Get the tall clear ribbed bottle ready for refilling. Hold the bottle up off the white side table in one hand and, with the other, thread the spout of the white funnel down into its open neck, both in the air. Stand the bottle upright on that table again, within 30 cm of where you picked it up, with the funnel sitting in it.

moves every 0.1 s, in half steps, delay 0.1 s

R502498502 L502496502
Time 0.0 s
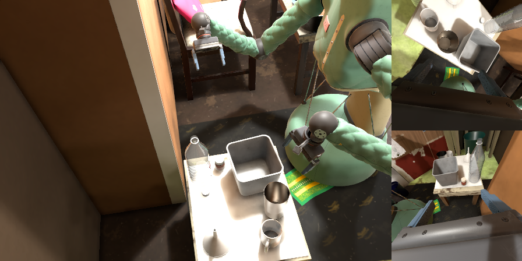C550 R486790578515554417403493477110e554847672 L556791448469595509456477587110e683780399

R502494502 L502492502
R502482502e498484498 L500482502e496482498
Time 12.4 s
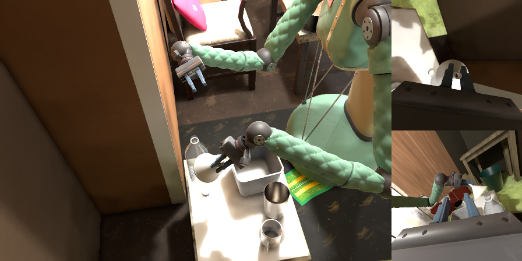C550 R475762515534504406412536470026e555820616 L484791448421560486440431541016e639808430

R504494468490500484500 L499426558518510530500e500528532
R504494486494502490500 L499426560518508530500e496528534
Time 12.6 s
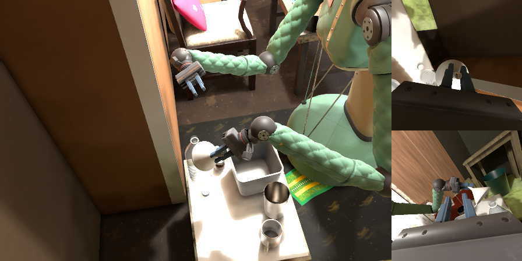C550 R475762512534499406414540468026e556820613 L483785453416554491448424539016e640810432

R504494496 L497430558518508528500e494528536
R502496500498500500500 L495432558518510528500e490528540
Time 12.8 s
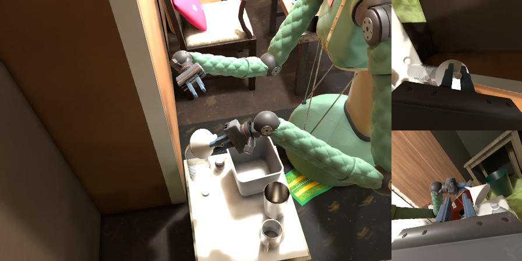C550 R475762511534496406415542468026e558821610 L483778460411545497457417535016e640813436

L495436558516510530500e490530542
L495444554516508528500e488530542
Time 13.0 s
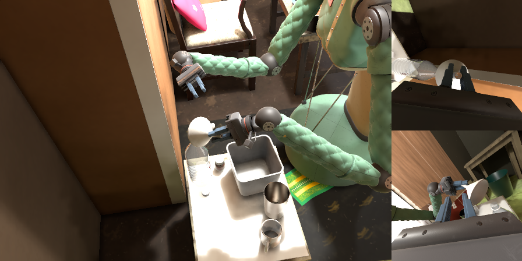C550 R475762510534495406415542467026e558821610 L482769467405532504470409529016e638818442

R502496502 L494450548516508524500e486526540
L494460538512506520500e488520532
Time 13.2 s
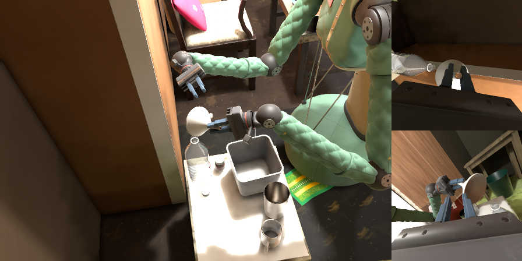C550 R475762510534495406415542467026e558821610 L482765471404525508477406526016e638819445

L496472526508504514500e492514522
L498484516504502508500
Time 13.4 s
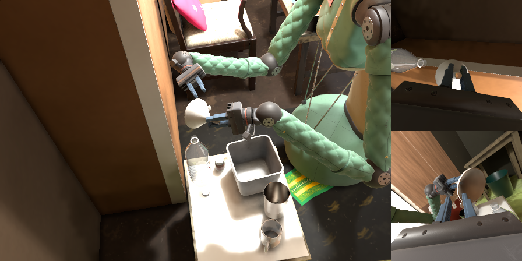C550 R475762510534495406415542467026e558821610 L481762475402518510484404522016e637822448

L500492508502502504500
hold
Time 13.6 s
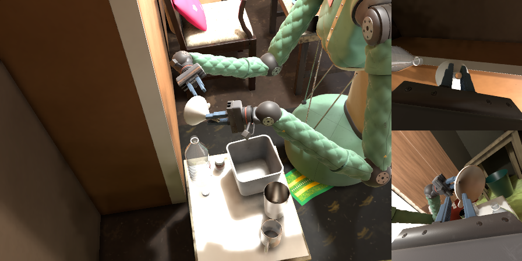C550 R475762510534495406415542467026e558821610 L480761476402516512487403521016e636823450

hold
hold
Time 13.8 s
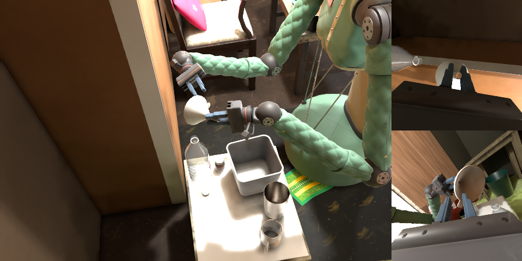C550 R475762510534495406415542467026e558821610 L481761476402516512487403521016e636822450

hold
hold
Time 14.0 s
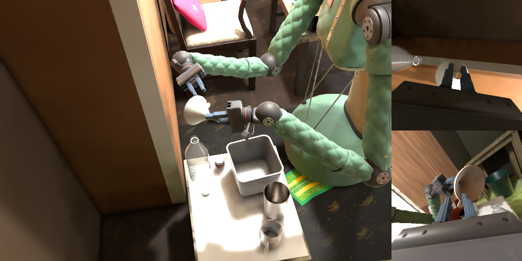C550 R475762510534495406415542467026e558821610 L481761476402516512487403521016e636822450

R502494504 L500498504
hold
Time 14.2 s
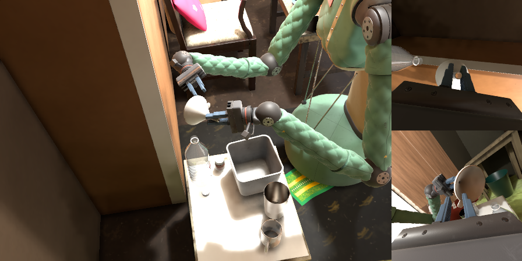C550 R475762511534495406415542467026e558821610 L480761476402516512487403521016e636823450

hold
hold
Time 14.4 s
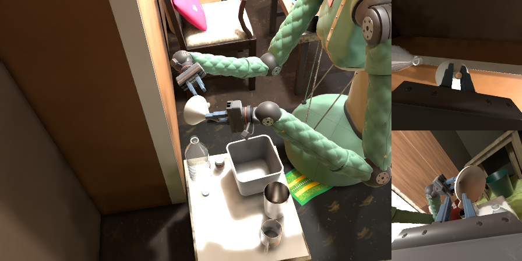C550 R475761511534495406415542467026e558821610 L480761476402516512487403521016e636823450

R506496496500500500497
R510496486
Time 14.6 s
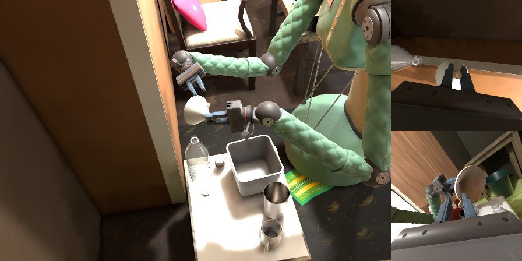C550 R475761510534496406415542467026e558821610 L480761476402516512487403521016e636823450

R514496468
R518496454498500498497
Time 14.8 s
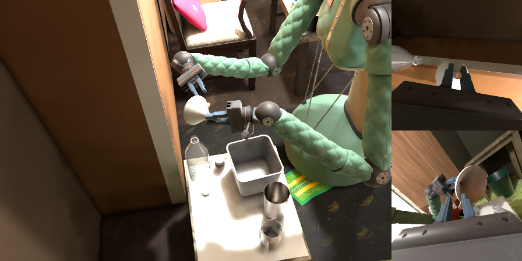C550 R476761508534496406415542467023e559821609 L480761476402516512487403521016e636823450

R520494450
R520494454500500500497e494494490 L502496502
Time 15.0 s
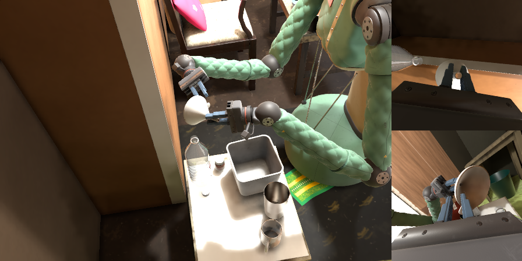C550 R479761501534494406416542467020e560820605 L480761476402516512487403521016e636823450

R514494470e482494512
R506496490e482496518
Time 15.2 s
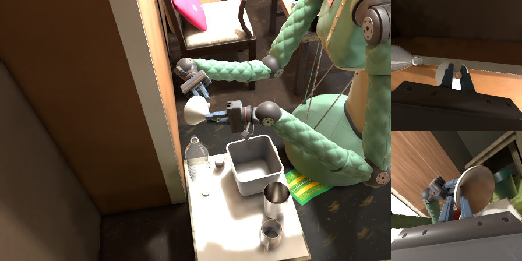C550 R480761498534495406415542467017e560820605 L480761476402516512487403521016e636823450

R502498498e490496510
hold
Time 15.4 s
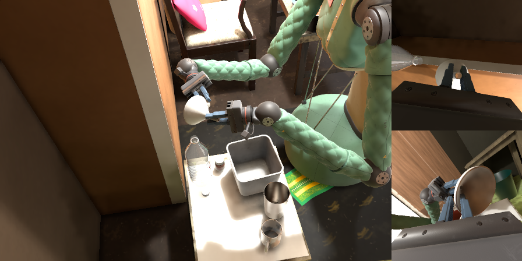C550 R481761497534495406415542467017e558820608 L480761476402516512487403521016e636823450

hold
R502496502500500500497
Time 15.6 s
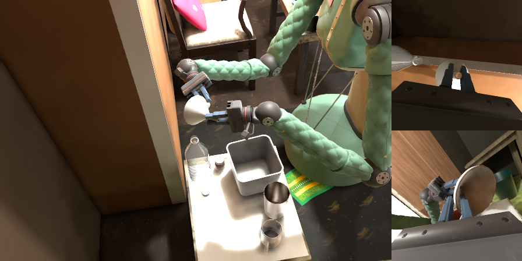C550 R481761496534495406415542467017e558820608 L480761476402516512487403521016e636822450

hold
R502496502500500500497
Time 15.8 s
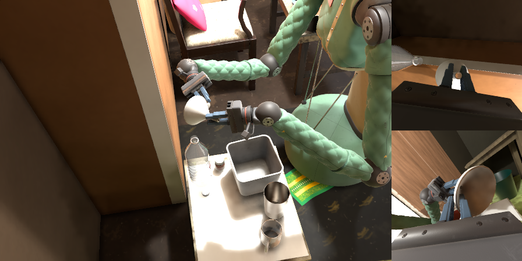C550 R481761496534495406416542467014e558820608 L480761476402516512487403521016e636823450

hold
R502496502500500500497
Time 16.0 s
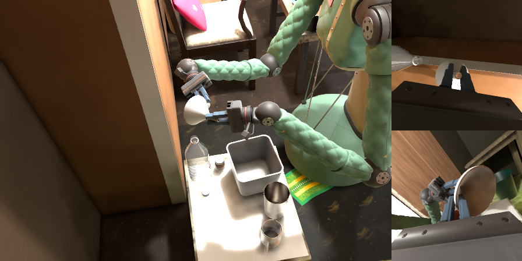C550 R481761496534495406416542467011e558820608 L480761476402516512487403521016e636823450

hold
R500496502498500500497
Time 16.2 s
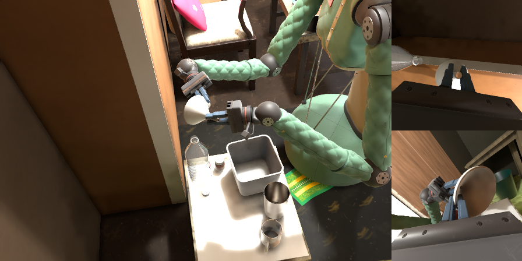C550 R481761497534495406416542467007e558820608 L480761476402516512487403521016e636823450

hold
hold
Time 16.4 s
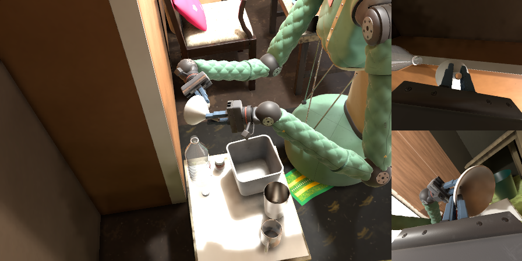C550 R480761496533495406415542468005e558820608 L481761476402516512487403521017e636823450

hold
L500498500500500500525
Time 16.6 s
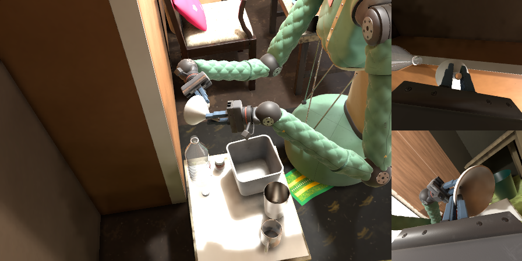C550 R480761496533495406415542468005e558820608 L481761476402516512487403520016e636823450

R504496504500498502507
hold
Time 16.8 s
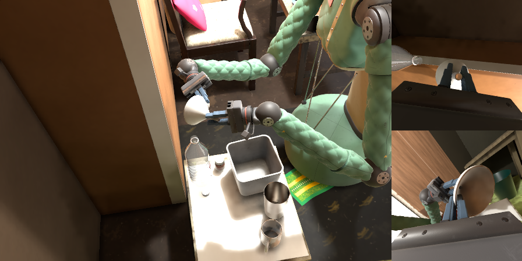C550 R481761497534495406415542467005e558820608 L480761476402516512487403520041e636822450

hold
R500496502 L506496502
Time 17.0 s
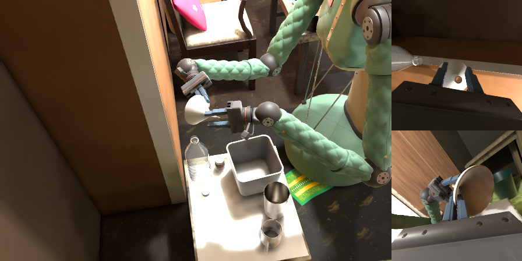C550 R481761497534495406415542467005e557820608 L480761476402516512487403520041e636822450

R500494502502500502500 L514494502
R498492504506498510500 L526498504494500498500
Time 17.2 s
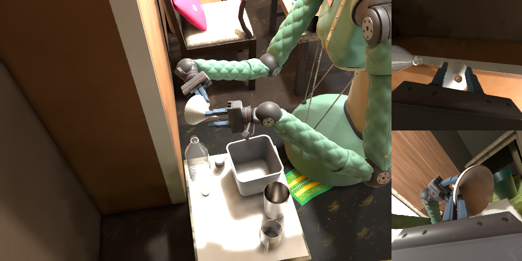C550 R480761497534496406415542467006e557819608 L482761476402516512487403520041e637822450

R496488506512498518500 L538506510484500496500
R494484508516496524500 L538514516474500494510e530488482
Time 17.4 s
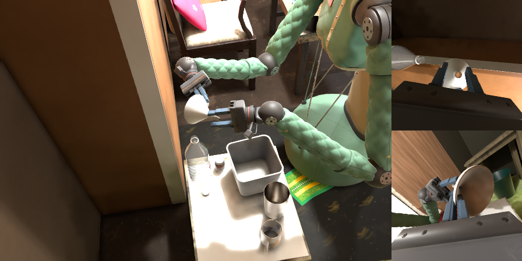C550 R480760497535502406413537468006e553817610 L485762477402518511485404526041e641821448

R494482506518496528500 L526518518466500492500e514486478
R492480504520494530500 L514524520462500490526e500484474
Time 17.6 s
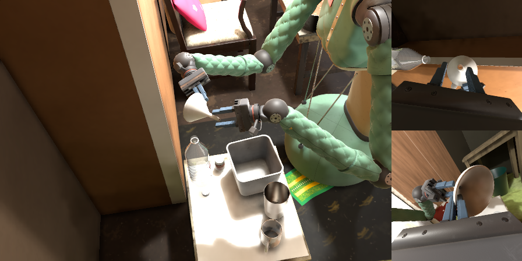C550 R479759497536510407411532469006e550816612 L488763478403521509484407534052e643821447

R492482502520494530500 L506528520464500490500
R494480500520496530500 L502530522464500490519
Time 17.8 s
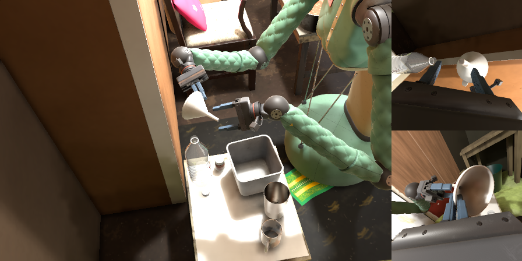C550 R478757498536521409408524469006e544812614 L489766480404526506480414547071e643819444

R496480500520496530500 L500532524462500490500
R496480498520494530500 L498534526464500490519e478492488
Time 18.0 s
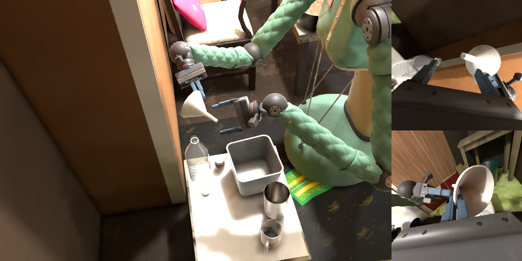C550 R477755497534532412406516469006e537808616 L489770482405530502477422558090e642817442

R496482496520494530500 L494538526464500488500e474494492
R496484496520496530500 L490538524462500488500e472496494
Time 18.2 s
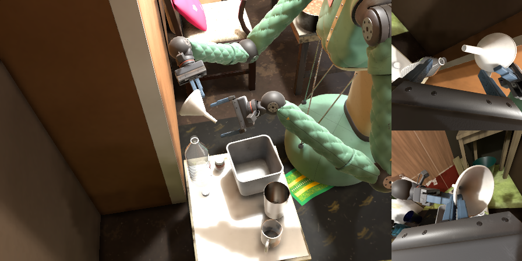C550 R477754497532542415406508468006e532803618 L488775485406533497474432568109e641817441

R496484494520496530500 L490540522462502490500e472496494
R498482492520494530500 L490540520464502490500e472498496
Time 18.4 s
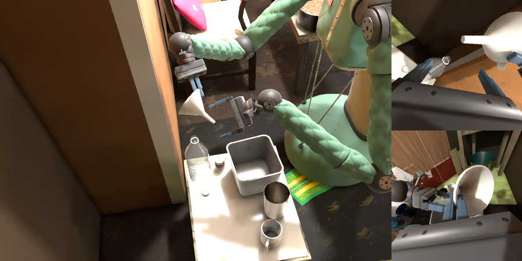C550 R476752496527555421406498466006e524795620 L487780488408537491471447580109e637816440

R498484492520494530500 L488540516464500490500
R496486494520496530500 L488538514464500490500
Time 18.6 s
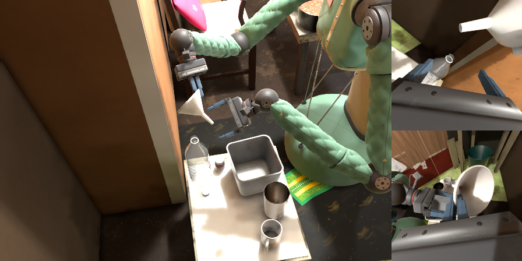C550 R476751495522563426407490464006e519790620 L485785489409539486469460586109e634816440

R496486494520496530500 L490540510464500490500
R496486492520496530500 L490536506466500490500
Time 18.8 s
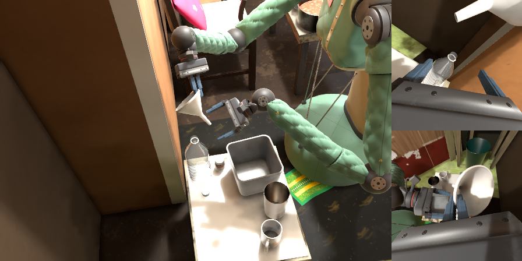C550 R475750494516571431410482461006e515785620 L484790491411540480468473591109e631815439

R496488492520494530500 L492530502468500490500
R496490492518494528500 L494526498472500492500e484496496
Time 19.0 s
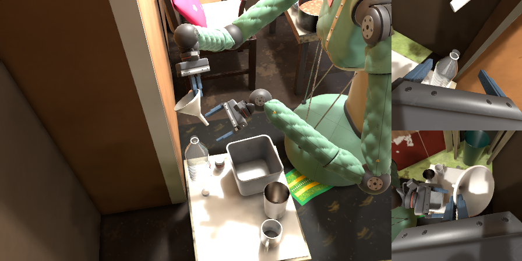C550 R474749493508578438413475457006e511779620 L483794491412541475467486593109e628814438

R496490492518496528500 L496518496478500494500e488496498
R496490492520496530500 L498512498484500496500e492496498
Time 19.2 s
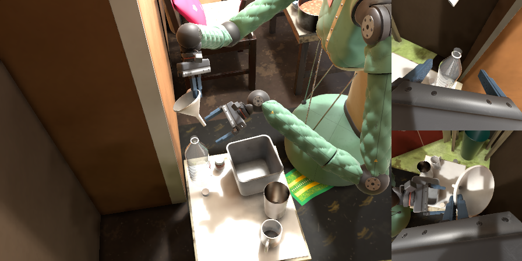C550 R474748492503581442416471455006e510777620 L482796490413541472467493594109e628814438

R496492494520494532500 L500506498490500498500e494498496
R496496496520494530500 L502502500496500498500
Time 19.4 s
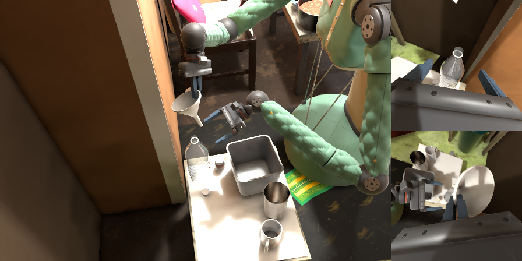C550 R473748490492586450422463449006e506769619 L482798490413540470467499594109e627813437

R494498496520496528500
R492498496520496528500
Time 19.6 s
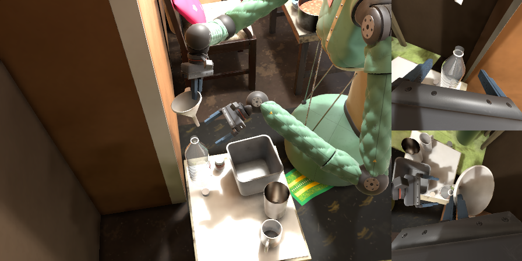C550 R472748490485588455426460446006e504767619 L482798490414540470467500594109e627813437

R494500498518496526500
R496500500514496522500
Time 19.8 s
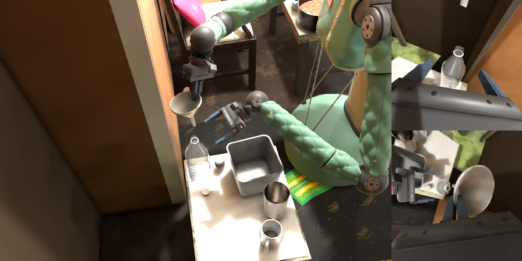C550 R471748489475589463432456441006e501760618 L482798490414541470467500594109e627813437

R496498500510496516500
R498500502506498510500
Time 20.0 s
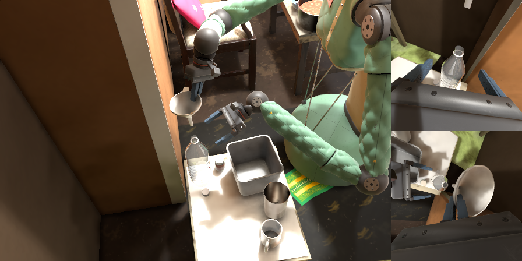C550 R471749489470589466436455438006e501758618 L482798490414541470467500594109e627813437

R500498502502500506500
hold
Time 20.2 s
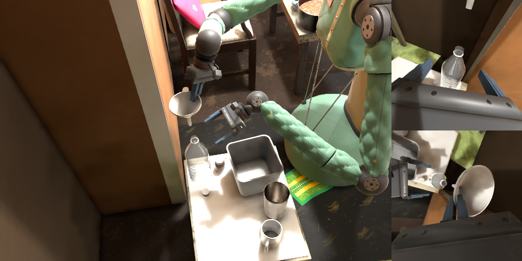C550 R470749489468589467437454438006e500757618 L482798490414541470467500594109e627813437

hold
R500496502 L498502502
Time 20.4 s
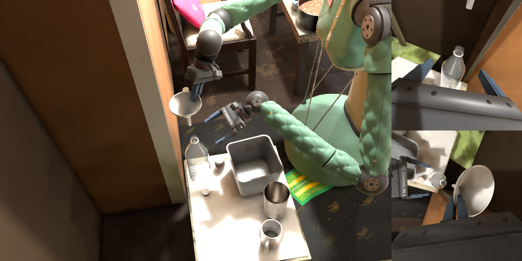C550 R470749489467589467437454438006e500757618 L482798490414541470467500594109e627813437

R500496502498500502500 L494510500500502500500
R500498502496500502500 L484528496
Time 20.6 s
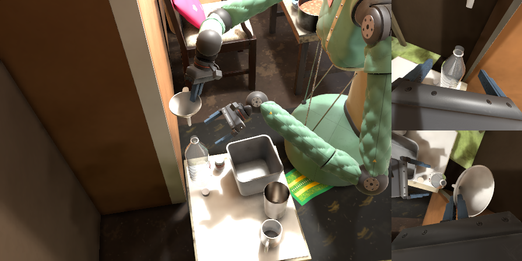C550 R470749489467588467437453438006e500757619 L481799489414541470467500595109e627813437

R498498504494500502500 L474544492500502500500
L468554492
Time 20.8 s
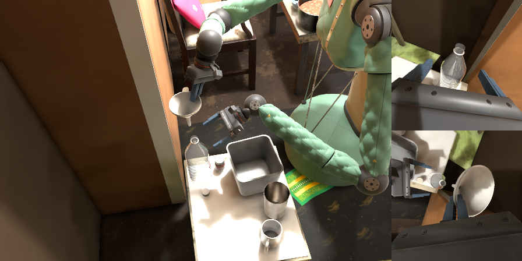C550 R470749489467588465438452439006e500758619 L479803489413541471468500595109e627813437

R500498502498500500500 L466560490500502500500e496510514
R502496502498500500500 L464566488e494512518
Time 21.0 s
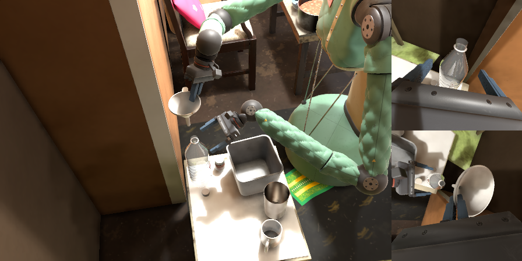C550 R470749489466587464438451439006e501759620 L474811487413541471469500595109e627815439

R502496502 L464562488498502500497e490510518
L462558490
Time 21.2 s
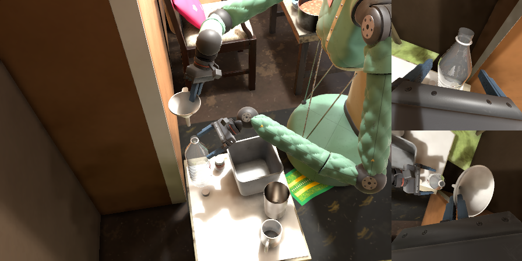C550 R470749489466587464438450439006e501759620 L470818486413541472469500595109e626816441

L462554490
L470544490500500500497
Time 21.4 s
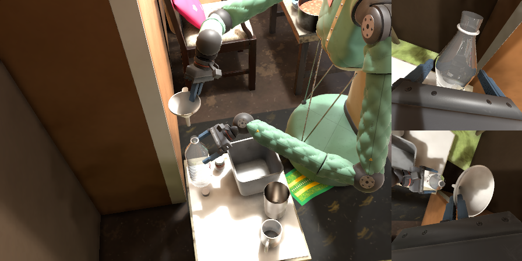C550 R470749489466587464438450439006e501759620 L467824485413541472469501595106e625816441

L478530492
L486516496
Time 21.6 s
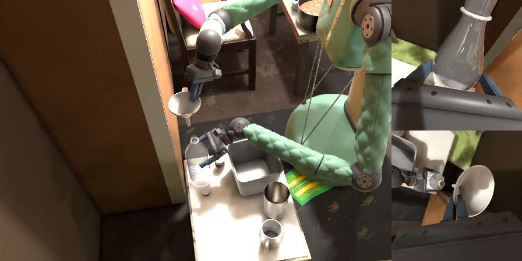C550 R470749489466587464438451439006e501759620 L463829483413540472469501595103e623817443

L494504500
L500500502
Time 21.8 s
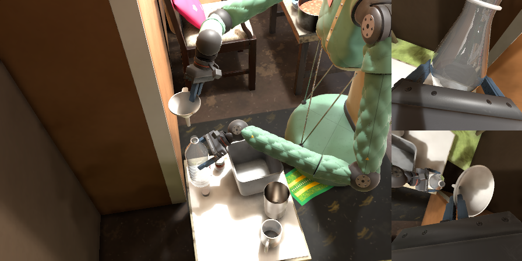C550 R470749489466587464438451439006e501759620 L462830483413540472469501595103e623817444

hold
L502496502500500500497
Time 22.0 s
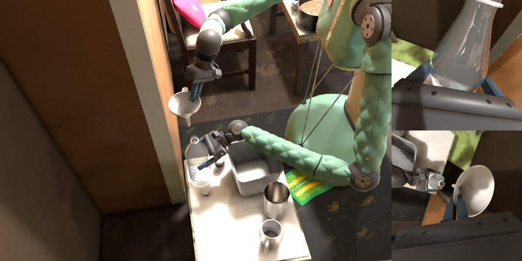C550 R470749489466587464438450439006e501759620 L462830483413541472469501595103e623817444

hold
L500496500500500500497
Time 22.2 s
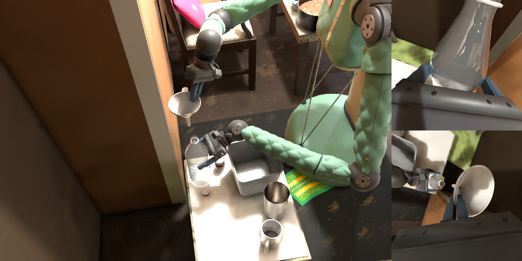C550 R470749489466587464438451439006e501759620 L462830483413541472469500595100e623817444

hold
L502498502500500500497
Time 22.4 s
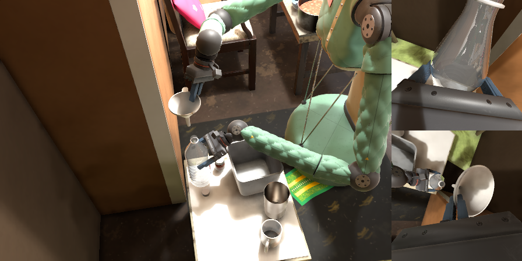C550 R470749489466587464438451439006e501759620 L462830483413541472469500595097e622817444

hold
L502496502
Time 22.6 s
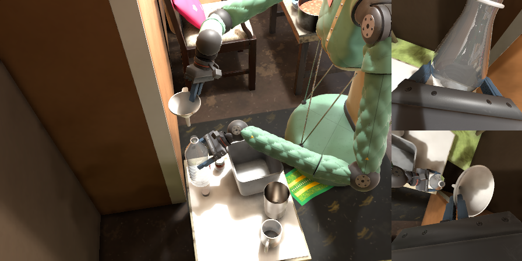C550 R470749489466587464438451439006e501759620 L462830483413541472469500595096e622817444

L500490502500500500497
L500480502
